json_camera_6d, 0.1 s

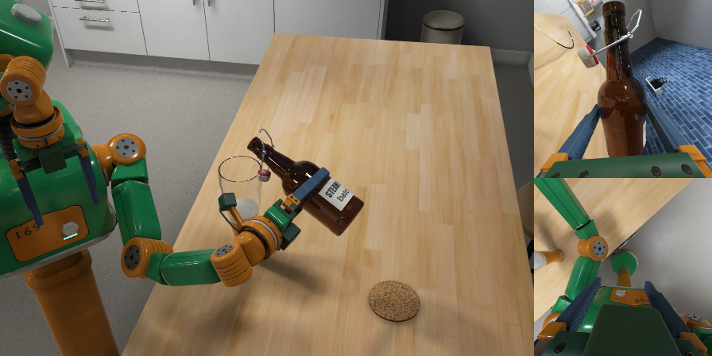R -322 46 914, 3 78 63, -85 35 -39, 80. L 82 19 1021, 60 -50 63, 31 -57 -76, 76. Camera 1828, -3 -78 -63
{"right": {"position": [-0.322, 0.046, 0.914], "rotation": [0.521, 0.523, -0.675, -0.853, 0.349, -0.388], "gripper": 0.080}, "left": {"position": [0.082, 0.019, 1.021], "rotation": [-0.737, -0.650, 0.184, 0.314, -0.571, -0.758], "gripper": 0.076}}

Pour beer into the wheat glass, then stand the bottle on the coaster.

{"right": {"position": [-0.323, 0.045, 0.914], "rotation": [0.521, 0.523, -0.675, -0.853, 0.349, -0.388], "gripper": 0.080}, "left": {"position": [0.074, 0.003, 1.013], "rotation": [-0.783, -0.550, 0.290, 0.190, -0.655, -0.731], "gripper": 0.066}}
